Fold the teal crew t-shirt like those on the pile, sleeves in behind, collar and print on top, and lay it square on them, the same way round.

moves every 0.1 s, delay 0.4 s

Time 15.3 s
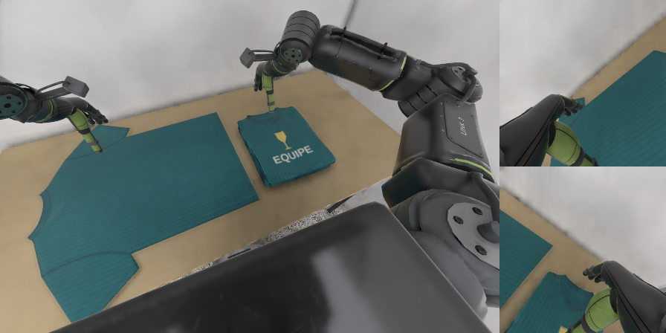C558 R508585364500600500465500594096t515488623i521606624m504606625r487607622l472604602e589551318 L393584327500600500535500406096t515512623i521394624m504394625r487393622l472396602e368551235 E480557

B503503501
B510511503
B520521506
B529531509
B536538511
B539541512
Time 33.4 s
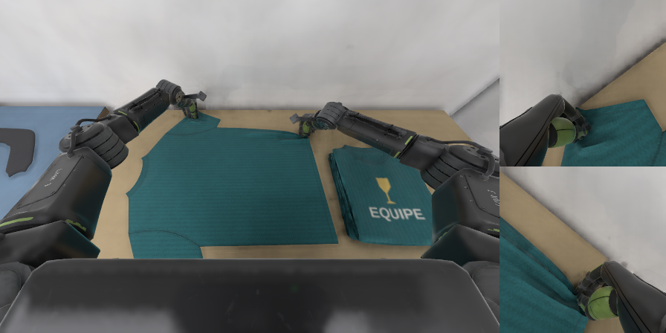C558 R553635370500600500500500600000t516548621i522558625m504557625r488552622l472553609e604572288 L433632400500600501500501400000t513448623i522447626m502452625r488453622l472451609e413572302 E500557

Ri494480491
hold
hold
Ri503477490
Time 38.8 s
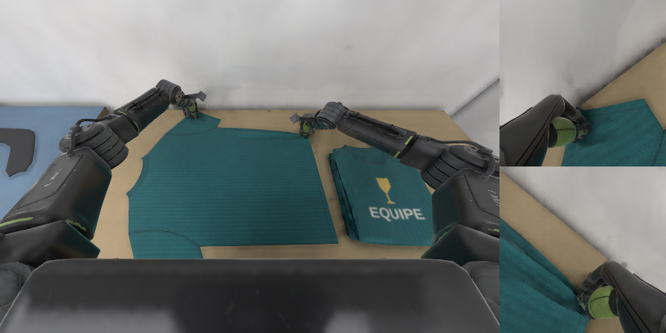C558 R554635371500600500500500600000t515550621i519559626m503557626r488551622l472553609e604572288 L433632400500600500500500400000t514447623i522446627m504452625r488453622l472451609e413572302 E500557

L502496500500504500500t500519503i499492500m500488501r500491500l499491500
L501497500500505500500t500508501i499497499m500495500r500497500l500496500
L502498500500506500500t500509500i499492499m500492500r500493500l500492500
L503499500500506500500t500505500i499496500m500496500r500496500l501495500
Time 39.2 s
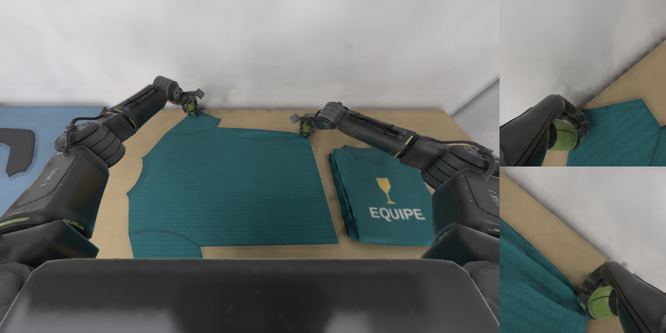C558 R554635370500600500500500600000t515550621i519559626m503557626r488551622l472553609e604572288 L434629400500600500494500400000t515451621i523444626m504449624r487445622l472443609e412570302 E500557

L504499500500506500500t500507500i500493500m500493500r500493500l500493500
L504498500500506500500t500505500i500495500l500495500
L504498500500506500500t500507500i500494500m500493500r500494500l500494500
L505499500500506500500i500496500r500496500
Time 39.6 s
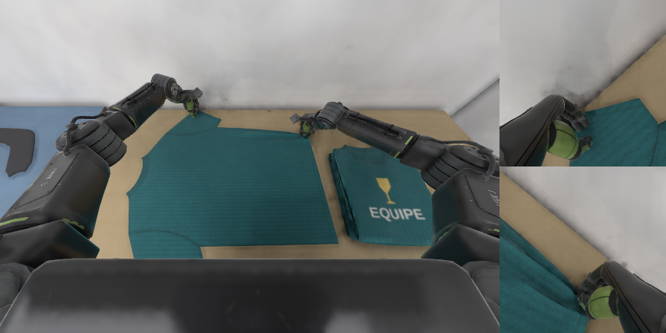C558 R554635370500600500500500600000t515550621i519559626m503557626r488551622l472553609e604572288 L434628400500600500487500401016t515469624i521437625m504437625r487437622l472435609e413570302 E500557

L505499500500506500500t500506500i500494500m500494500r500494500l500494500
L504498500500506500500t500505500i500495500m500495500r500495500l500495500
L503498500500506500500t500506500i500494500m500495500r500494500l500494500
L503499500500506500500t500505500i500495500m500496500r500495500l500496500
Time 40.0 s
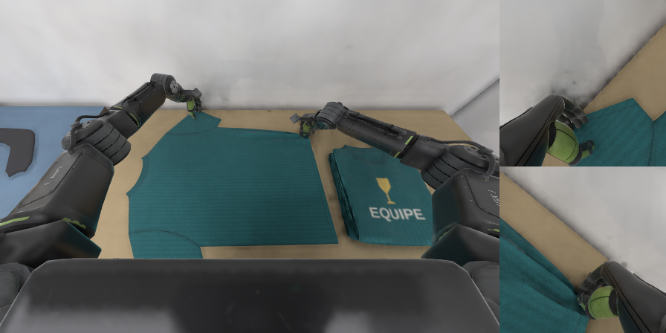C558 R554635370500600500500500600000t515550621i519559626m503557626r488551622l472553609e604572288 L436628401500600500478500403031t515476624i521430625m504430625r487429622l472427609e415570303 E500557

L503499499500506500500t500506500i500495500m500495500r500495500l500495500
L502499499500506500500t500505500i500496500m500495500r500495500l500496500
L501499499500504500500t500504500i500496500m500496500l500496500
L501499498500503500500t500503500m500497500r500497500
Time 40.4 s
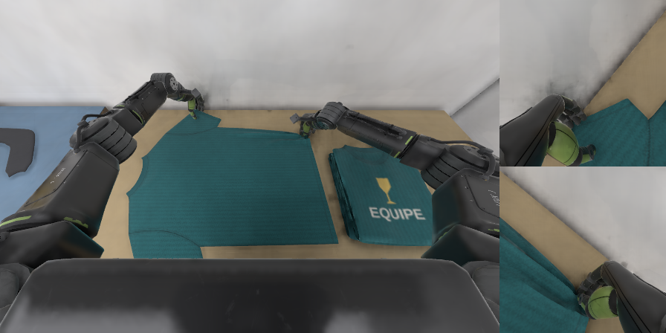C558 R554635370500600500500500600000t515550621i519559626m503557626r488551622l472553609e604572288 L438628401500600500468500405045t515483624i521423625m504423625r487423622l472420609e419570304 E500557

L500501498
L499503498t500502500i500498500m500498500r500498500l500499500
L500505498
L500505498l500499500
